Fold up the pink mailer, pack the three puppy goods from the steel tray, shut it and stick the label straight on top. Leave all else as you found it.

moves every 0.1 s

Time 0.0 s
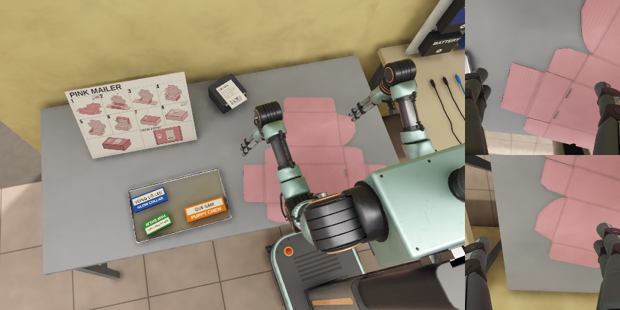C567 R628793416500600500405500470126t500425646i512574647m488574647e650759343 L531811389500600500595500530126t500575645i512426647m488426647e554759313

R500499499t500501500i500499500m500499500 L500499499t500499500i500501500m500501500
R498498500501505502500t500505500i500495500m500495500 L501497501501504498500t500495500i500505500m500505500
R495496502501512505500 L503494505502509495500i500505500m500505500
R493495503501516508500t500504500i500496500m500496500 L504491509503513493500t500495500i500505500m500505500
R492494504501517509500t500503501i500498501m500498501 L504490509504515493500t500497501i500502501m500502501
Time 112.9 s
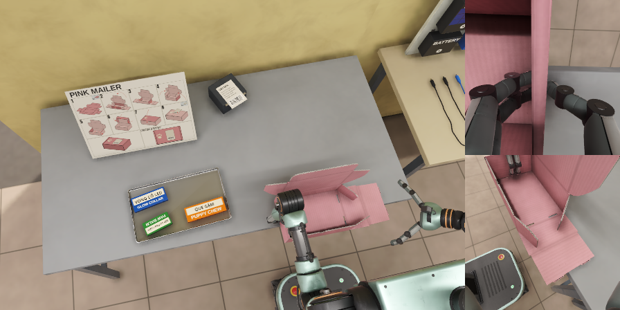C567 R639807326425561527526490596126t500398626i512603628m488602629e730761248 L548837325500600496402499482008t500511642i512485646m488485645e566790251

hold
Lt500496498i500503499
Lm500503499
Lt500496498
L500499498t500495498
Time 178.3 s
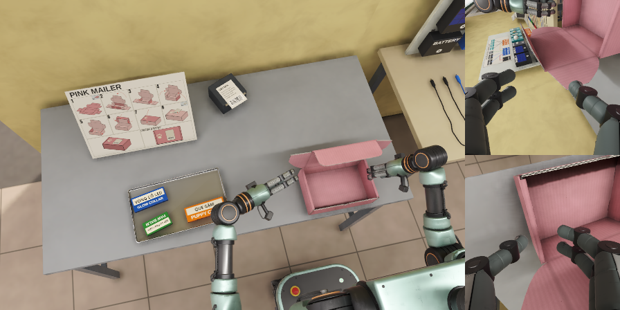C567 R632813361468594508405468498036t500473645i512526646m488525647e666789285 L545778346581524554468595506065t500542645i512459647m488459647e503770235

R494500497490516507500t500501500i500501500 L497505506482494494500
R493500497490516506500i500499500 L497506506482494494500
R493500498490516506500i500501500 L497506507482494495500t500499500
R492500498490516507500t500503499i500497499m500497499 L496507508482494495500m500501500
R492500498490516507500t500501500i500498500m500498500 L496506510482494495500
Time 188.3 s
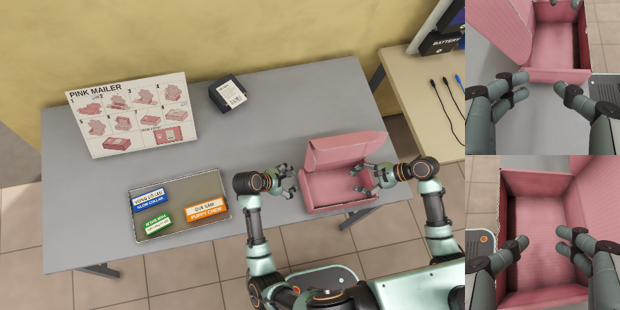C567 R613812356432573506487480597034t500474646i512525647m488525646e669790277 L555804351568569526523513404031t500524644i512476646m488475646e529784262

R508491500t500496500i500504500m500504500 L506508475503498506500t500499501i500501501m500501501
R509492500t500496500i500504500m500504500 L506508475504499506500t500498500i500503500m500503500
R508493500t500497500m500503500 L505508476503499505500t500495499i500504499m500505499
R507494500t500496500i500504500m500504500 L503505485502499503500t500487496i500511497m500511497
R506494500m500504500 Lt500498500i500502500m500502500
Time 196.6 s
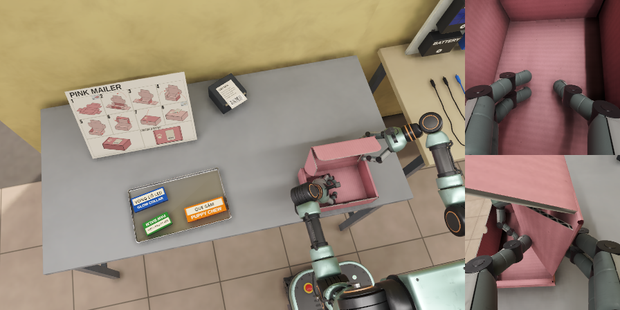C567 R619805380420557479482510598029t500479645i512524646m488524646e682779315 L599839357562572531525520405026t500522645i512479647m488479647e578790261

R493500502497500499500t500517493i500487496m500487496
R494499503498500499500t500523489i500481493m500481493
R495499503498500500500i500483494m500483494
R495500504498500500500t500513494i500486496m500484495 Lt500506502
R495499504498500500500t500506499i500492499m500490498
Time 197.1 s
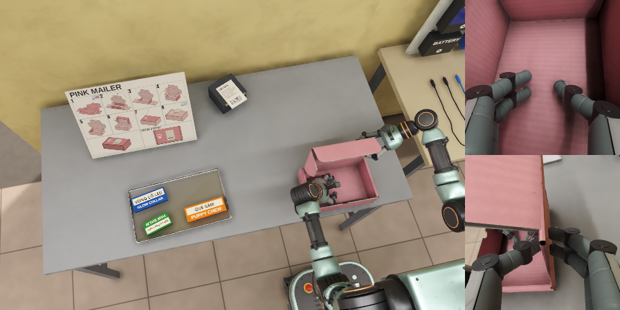C567 R617806382421557477482515597003t500493640i512513643m488513643e680777317 L599839357562572531525520405027t500523645i512479647m488479647e578790261

R494499505498500499500t500509498i500491498m500488497
R493500504498500499500t500512495i500489496m500487495
R494500502t500513493i500488495m500486494
R496500500t500514494i500487495m500484494
Rt500512494m500485494
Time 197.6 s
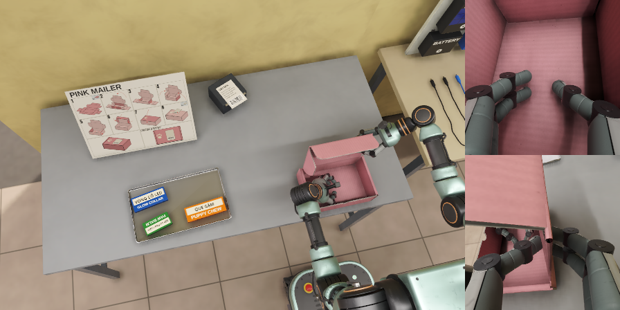C567 R616805384421557476482517597003t500493641i512512644m488513645e678775320 L598839357561572532525520405024t500520644i512479647m488479647e578790261

Rt500515493i500486494m500483493 Lt500509503
Rt500516492i500485494m500482492
R497501501t500514493m500483493
R496501505501500501500t500513494i500487495m500484494
R495502508503500501500t500509497i500490497m500488496 Lt500510504
R495502510504500501500t500505499i500493498m500492497
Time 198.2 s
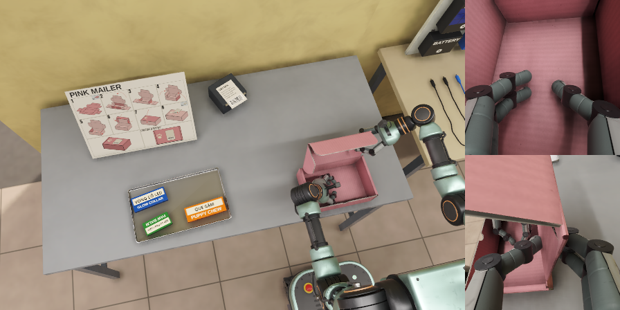C567 R615806386421557477482515597003t500493642i512513645m488512645e678774322 L598839357561572532525520405024t500520645i512479647m488479647e578790261

R495502511504500501500t500503499i500496498m500496498
R495503511504500501500t500501499i500498499m500500499 Lt500511503
R495503512504500500500t500500499i500499499m500501500
R495503512504500500500t500499500i500500499m500503500 Lt500512503
R496504512503500501500i500498499m500502500
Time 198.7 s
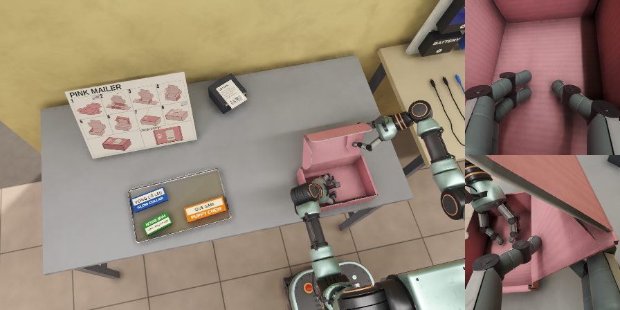C567 R614807391421557480481509598007t500491642i512516646m488512645e677771326 L598839357561572532525520405024t500520645i512479647m488479647e578790261

R496506512t500499500i500499499m500503500
R496507513t500491501i500504499m500508501 Lt500512503
R496509514t500485503i500509500m500510502
R496510514t500484503m500508501 Lt500513503
R497511514t500483503i500508501m500508501
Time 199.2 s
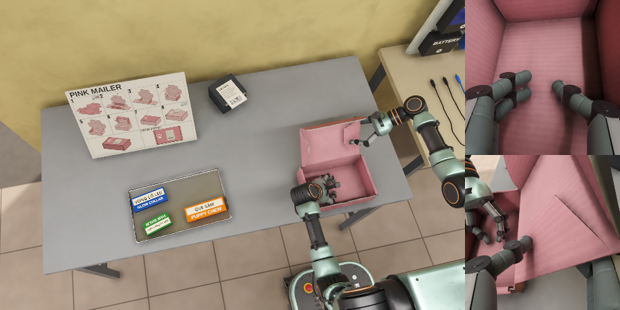C567 R612810398420556480481508598029t500477644i512524646m488522646e675763333 L598839357561572532525520405024t500520645i512479647m488479647e578790261

R499507510t500485502i500506501m500507501
R504497500t500487501i500505501m500507501
R508487491t500490500i500505500m500506500
R513483483t500494499i500504500m500506500
R518482479502500500500t500495499i500506500m500506500
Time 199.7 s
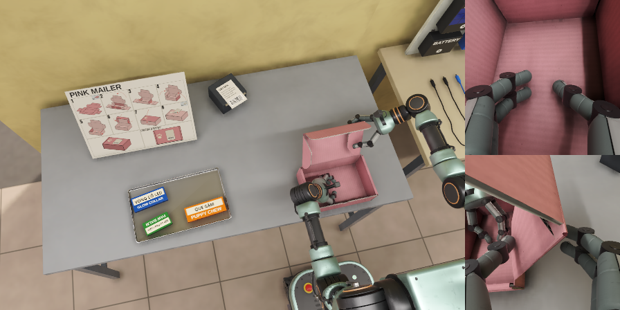C567 R614807397420557481482507598058t500457646i512531647m488531647e677766331 L598839357562572532525520405025t500521645i512479647m488479647e578790261

R525486473503500500500t500499499m500505500
R532489470504500501500t500499500i500505500m500505500
R538492483504500501500t500503500
R543493501503499501500t500505501
R545486512502499501500t500506501 L501509496499500501500
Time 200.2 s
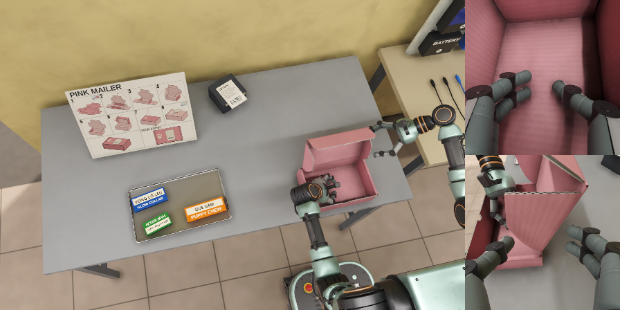C567 R631802388420558485482501598063t500457645i512537647m488537647e691777319 L598839357561572532525521405025t500521645i512479647m488479647e578790261

R541479512t500504500
R527482506t500502500
R510492501
hold
R499500500
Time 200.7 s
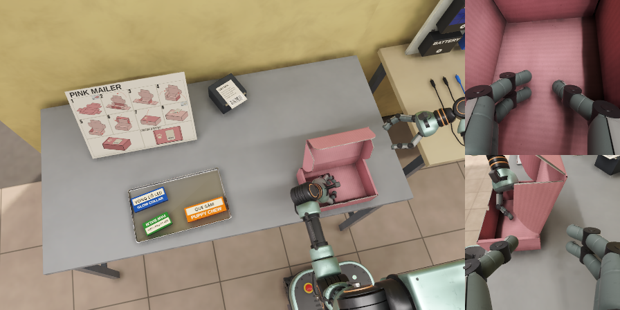C567 R643795391419557485481500598060t500461646i512537647m488537647e699774322 L598839357561572532525520405025t500521645i512479647m488479647e578790261

R501500498 L500507496
R509501482503502503500 L498493495
R517502462506504507500 L495475492t500513503
R521502448508504509500 L493456487t500507501
R520499446509504509500 L491448480t500496499i500498500m500498500
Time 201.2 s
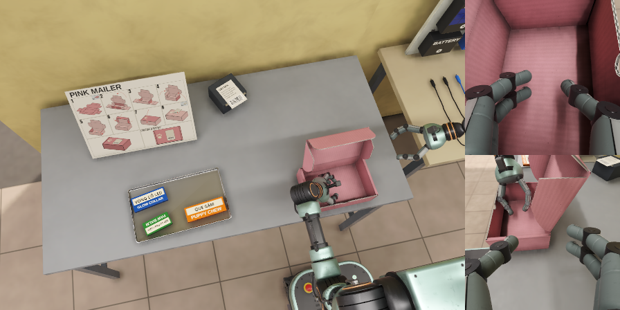C567 R649796380415552492486492599059t500461646i512537647m488537647e712780306 L597830355561573531525520405036t500532648i512479647m488479647e578790258

R518500449508504509500 L489452476t500493498
R516501451508503509500 L487459475t500496498i500496500m500496500
R515501456508503509500 L485473476
R514501458508504509500t500499500i500501500m500501500 L483482477i500496500m500496500
R510501460508504509500 L481488476t500503500i500496500m500496500
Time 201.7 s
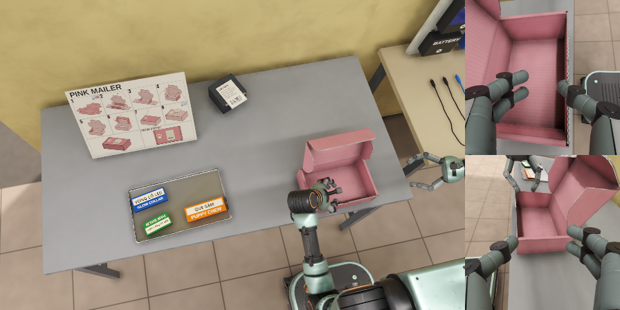C567 R657796356408539506495475597060t500461646i512537647m488538647e741771278 L590812342560573532525520405035t500527645i512475647m488475647e569791249

R503500463508504508500t500497500i500503500m500503500 L482490478
R489499465509505506500t500498500 L483495485500500500500t500505500i500495500m500495500
R477498467510506504500t500497500i500503500m500503500 L486499493499500502500t500503500i500497500m500497500
R467497467510507503500t500497500i500503500m500503500 L487502497499500503500t500505500i500495500m500495500
R462497466510507503500t500497500i500503500m500503500 L489503499499500503500t500503500i500497500m500497500
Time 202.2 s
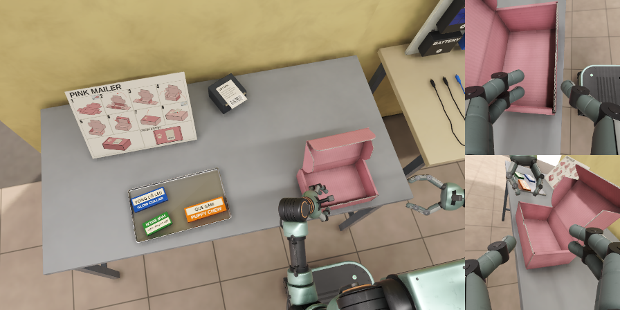C567 R650796338406528521508459591066t500458646i512541647m488541647e744766258 L582809336559575531525520405046t500532645i512469647m488469647e556789243

R462496470509506503500t500497500i500504500m500503500 L490504499499500503500t500506500i500494500m500494500
R465496474508505502500 L492504500t500504500
R470496479506504502500i500502500m500502500 L492504501500500502500t500504500i500495500m500495500
R483498488503502501500 L491504502500500503500t500504500i500496500m500496500
L490505502499499504500t500504500i500495500m500495500
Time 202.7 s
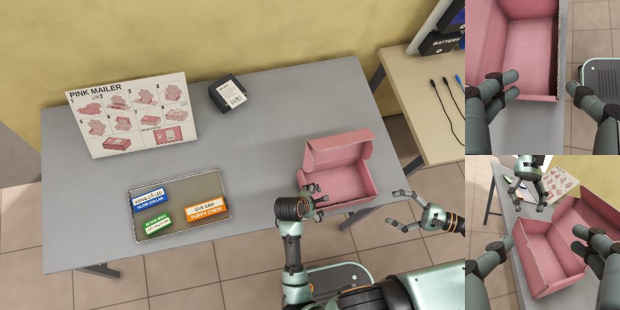C567 R633794326408521533518449584072t500455646i512544647m488544647e714775232 L576812336555578530524520405058t500538645i512463647m488463647e553788243

R501500500 L491506502499499504500t500505500i500495500m500495500
L489506502499500504500t500504500i500496500m500496500
L485506502499500504500t500505500i500496500m500496500
L479507502498499505500t500503500m500497500
L466510502497499508500
